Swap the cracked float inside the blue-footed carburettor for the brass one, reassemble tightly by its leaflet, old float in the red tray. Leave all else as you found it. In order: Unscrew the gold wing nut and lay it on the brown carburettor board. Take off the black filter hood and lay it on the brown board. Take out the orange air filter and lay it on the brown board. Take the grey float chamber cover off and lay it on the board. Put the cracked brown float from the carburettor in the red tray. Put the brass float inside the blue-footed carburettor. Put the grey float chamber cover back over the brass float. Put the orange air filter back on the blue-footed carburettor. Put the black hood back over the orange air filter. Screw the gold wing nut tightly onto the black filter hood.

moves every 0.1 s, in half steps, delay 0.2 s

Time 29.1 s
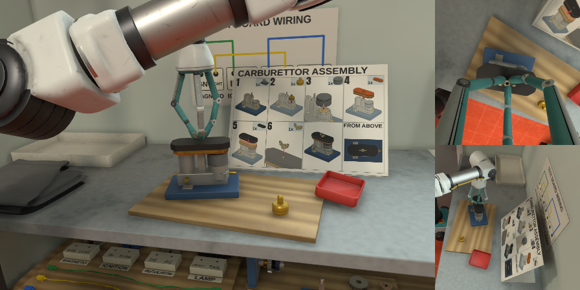C518 R487554441500600500596500473009t500489699i509505698m490506698e525478361

R497498497500336500500i491494496m511492495
R499498497500336500500
R499496497500336500500
R499496497500346500500e506520500
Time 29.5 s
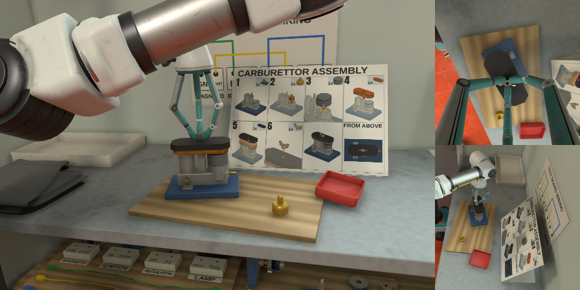C518 R487554441500600500581500558009t500489698i509505698m490506698e526481361

R499498497500386500500
Rt500507498i493496498m508493497
Rt500502499i498498499m503498499
Rt500499500i501500500m499500500
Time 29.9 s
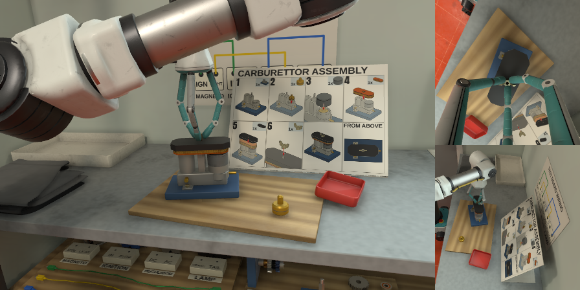C518 R487553441500600500519500598009t500489698i509505698m490506698e527483361

Rt500498500i501500500m499500500
Rt500498500i501501500m499501500
Rt500497500i502501500m498501500
Rt500493500i505503500m495503500
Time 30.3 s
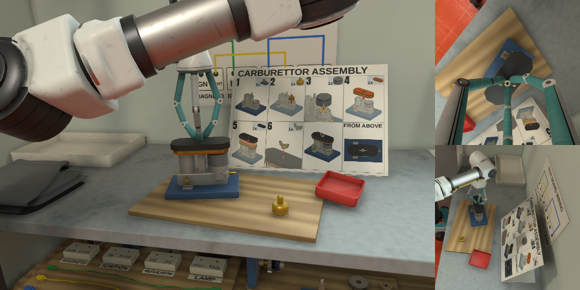C518 R487553441500600500500500600013t500487698i511506698m489507699e527484362

R498496499t500490501i507504501m493503501
Rt500491501i507504501m494503501
Rt500497501
Rm498501500
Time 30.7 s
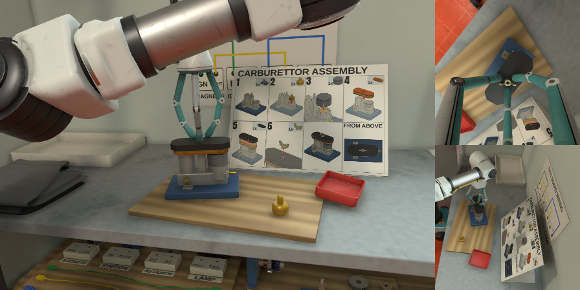C518 R487554441500600500500500600028t500478699i517509699m483511699e527484361

Rt500501500i501501500
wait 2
R498498499501548498500
R498498499501598498500
R496498498500636500500e497494497
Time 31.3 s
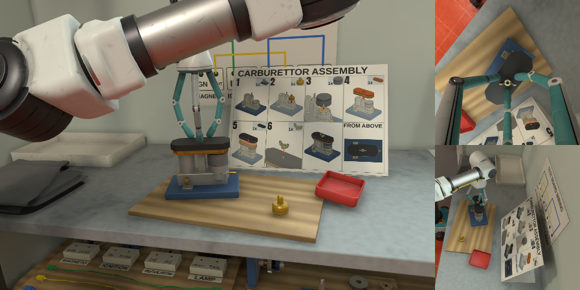C518 R487553441500600500500500600034t500477700i520512699m480512699e527484362

R496498498500652500500
R498498499500658500500e500498496
R498498499500660500500
R498498499500660500500
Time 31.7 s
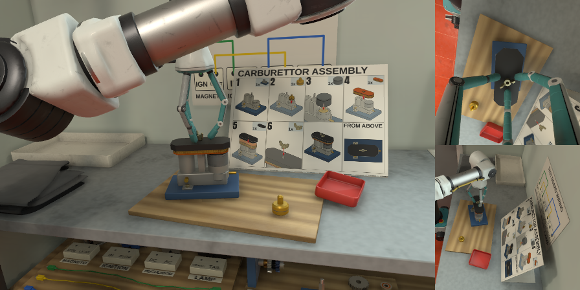C518 R487553441500600500557500582034t500477700i520512699m480512699e526482361

R498496499500660500500
R496498498500662500500e498494495
R497498497500662500500
R497498497501662498500
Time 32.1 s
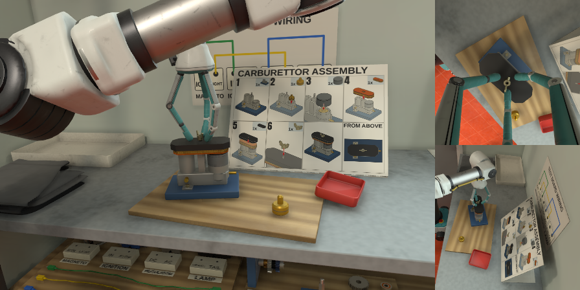C518 R487554441500600500598500519034t500477700i520512699m480512699e526480361

R498498499501662498500
R498496499501662498500e493484495
R498498499500660500500
R498498499500660500500
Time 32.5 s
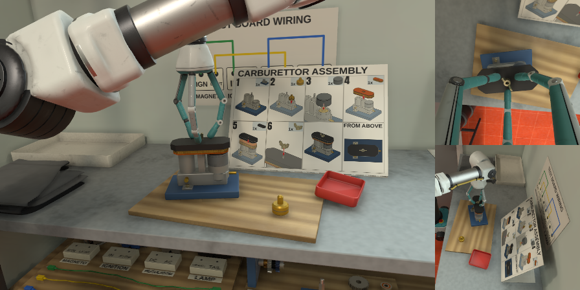C518 R487554441500600500569500428034t500477700i520512699m480512699e525477361

R496498498500660500500e493484495
R496498498500662500500
R496498498500662500500
R499498497500662500500
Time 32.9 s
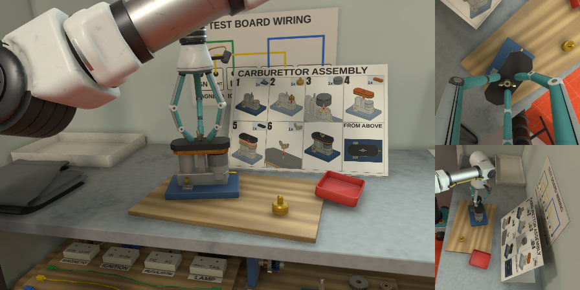C518 R487554441500600500489500401034t500477700i520512699m480512699e523473360

R499496497500662500500e485470494
R498498499500660500500
R496498498500660500500t500503500i498499500m502498500e482466497
R496498498498660499500t500509500i493496500m507496500
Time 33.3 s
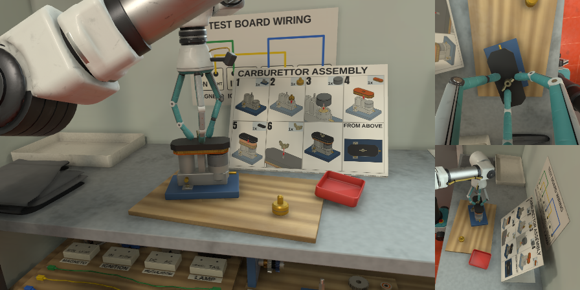C518 R487554441500600500416500446034t500477700i520512699m480512699e521468359

R498496499500654500500t500512500i490494500m510494500
R498496499500614500500t500502500i495497500m505497500
Rt500500499i498499499m504497498e493490497
R499498497500528500500t500500498i498499498m503499497
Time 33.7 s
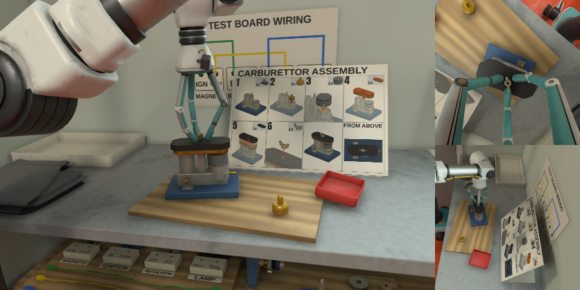C518 R487554441500600500405500530019t500486700i514508699m485509700e517461359

Rt500508498i493496498m507496498
Rm506497499
R496496498500492500500t500504500i495497499m504498500
R496498498500452500500t500502500m503499499
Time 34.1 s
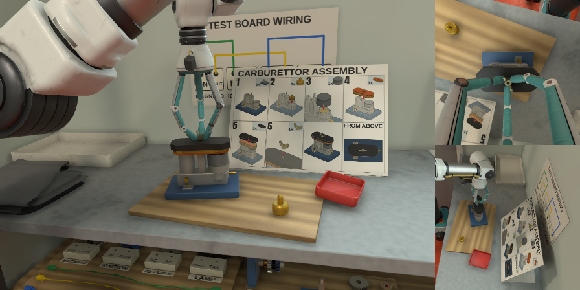C518 R487554441500600500417500556012t500488698i512507698m490506698e515459359

R496498498500404500500
R498498499500368500500i496498499
R496498500500352500500m505501499e530552502
R496498500501346498500i497496498
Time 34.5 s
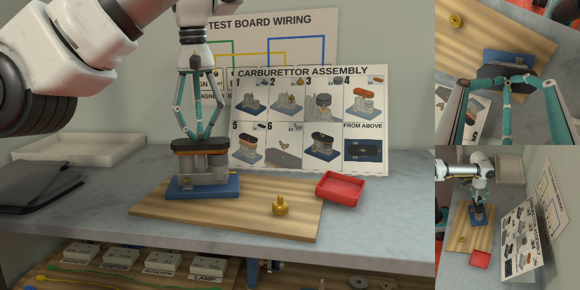C518 R487554441500600500407500537011t500489699i511507699m489504699e516461359

R496498498501342498500m506503499
R496498498500342500500i497495498m506504499
R496498498500342500500
R496498498500342500500
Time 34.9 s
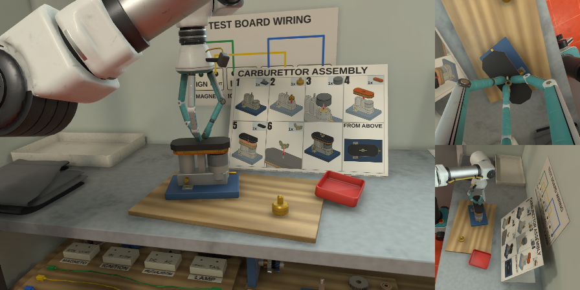C518 R487554441500600500410500457010t500490699i511507699m489503698e520467360

R497498497500340500500m506503499e520540500
R497496497500340500500m505503499
R497498497500342500500m506503499
R497498497500342500500t500503499i495495498m508503498
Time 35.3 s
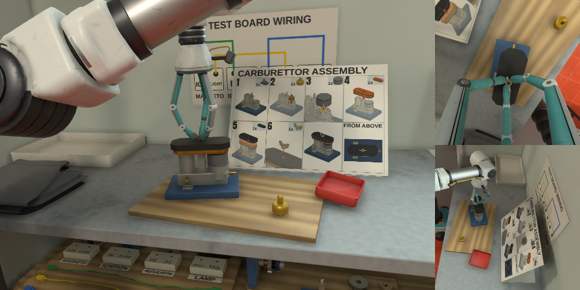C518 R487554442500600500464500407010t500490699i511507699m489504698e523472360

R497498497500342500500i494495498e513534499
R499496497500340500500
R499496497500340500500t500503499
R499496497500342500500
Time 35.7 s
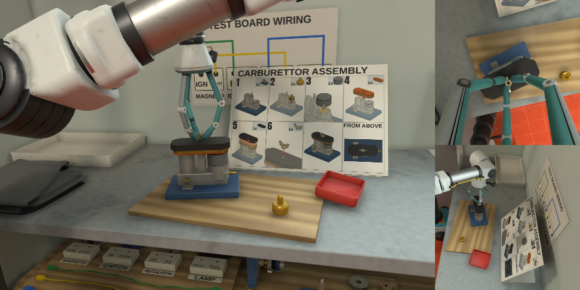C518 R486554441500600500548500412010t500490699i511506699m490504698e524476361

R499498497500342500500
R501496498500342500500
R501496498500340500500e510528498
R500496500500340500500
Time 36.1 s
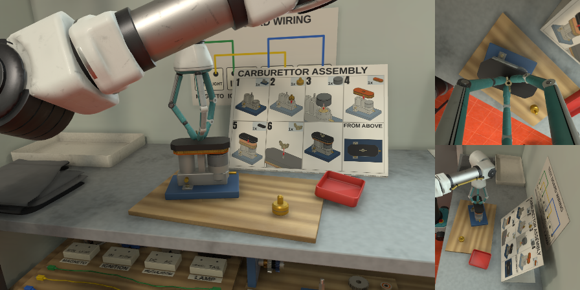C518 R486554441500600500600500491010t500490698i511506699m490504698e525479361

R500496500500342500500
R500494500500342500500
R500494500500348500500
R498494499500384500500i492499498m506499499
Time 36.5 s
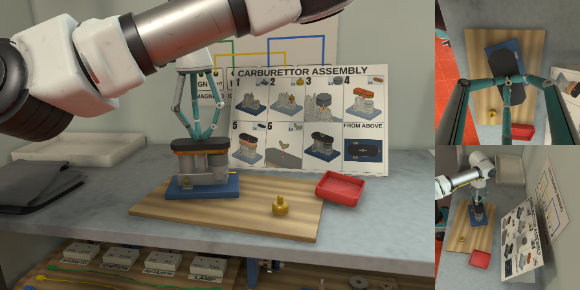C518 R487554440501600500571500571010t500490698i512506699m490504698e526482361

R497494501500426500500
R496490500500462500500i491500498m505497498
R496486500t500502499i492500498m504498498
R496482498t500501500i494500499m504498499
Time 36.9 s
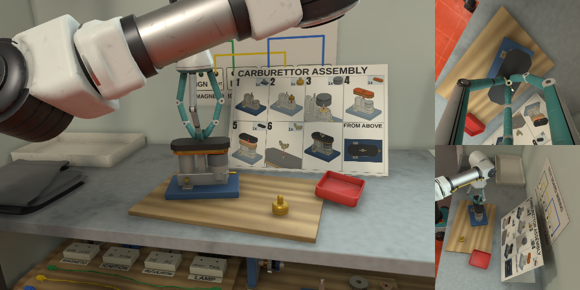C518 R487553441500600500510500600010t500490698i513505699m492507699e527483361

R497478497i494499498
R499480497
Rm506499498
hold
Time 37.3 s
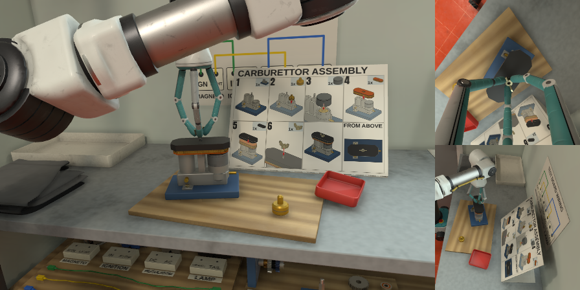C518 R487551441500600500503500600011t500490699i512507699m490506699e527483361

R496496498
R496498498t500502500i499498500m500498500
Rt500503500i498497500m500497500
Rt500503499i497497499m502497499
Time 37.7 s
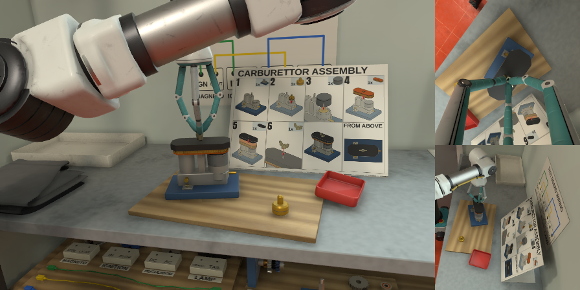C518 R487550441500600500503500600004t500491698i507506698m495505697e526482361

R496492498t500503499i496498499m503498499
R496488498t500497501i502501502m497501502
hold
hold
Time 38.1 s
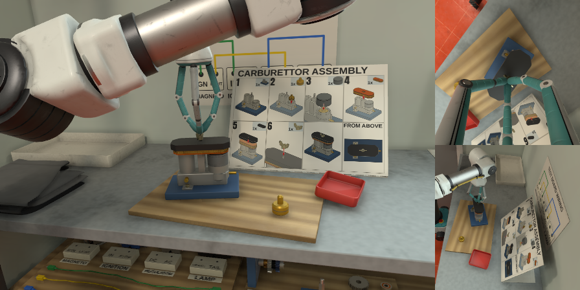C518 R487549441500600500503500600000t500493698i506503698m495503698e526482361

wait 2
R496494498t500497500i503502500m497502500
Rt500492500i508505500m493505500
Rt500487500i512507500m489507500
hold
